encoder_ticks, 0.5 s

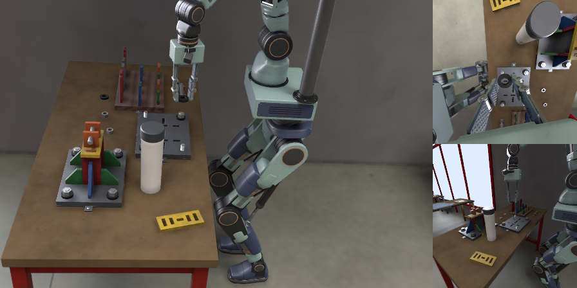R joints -7 9 29 119 -6 53 -66, 353 214 1025, 1 0 -100, 96 27 1, 36. Torso joints 362. Base. Camera 440 1671 1839, -12 -82 -56, -99 8 10
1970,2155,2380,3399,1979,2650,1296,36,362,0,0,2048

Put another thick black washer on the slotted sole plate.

1969,2157,2380,3397,1977,2651,1298,27,363,-19,-41,2046
